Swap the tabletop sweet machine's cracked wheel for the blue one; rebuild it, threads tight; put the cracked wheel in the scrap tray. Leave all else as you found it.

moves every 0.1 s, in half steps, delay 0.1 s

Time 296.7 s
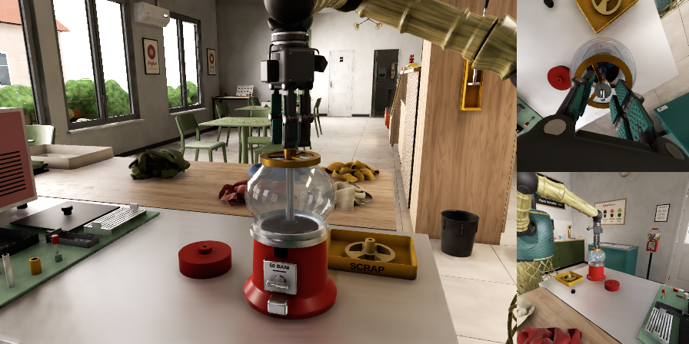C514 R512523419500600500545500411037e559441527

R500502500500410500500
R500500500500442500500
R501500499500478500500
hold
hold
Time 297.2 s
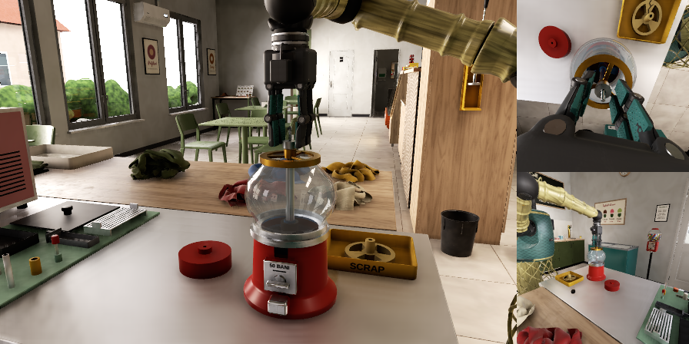C514 R512524420499600500589500455037e558448530

R500500500500500500475
hold
hold
hold
R500498500500506500500
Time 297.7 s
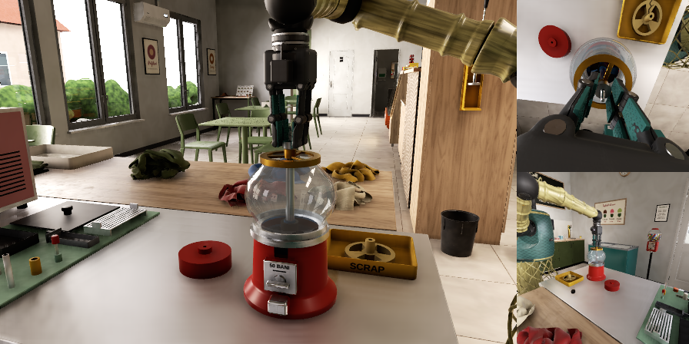C514 R512524420499600500589500455023e558448530

R500498500500540500500e500496497
R500498500500582500500
R500498500500602500500e506476489
R501498499500606500500
R501498499500606500500e509472489
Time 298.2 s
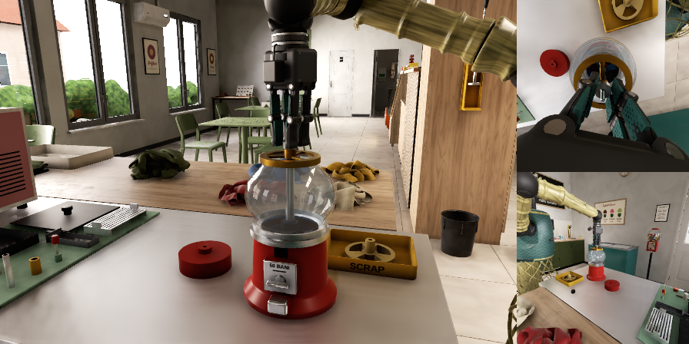C514 R512524419500600500557500418023e558445529

R500498500500606500500
R500498500501606501500e507472487
R501500499503606500500
R501500499501606499500e509468483
R501500499500606500500
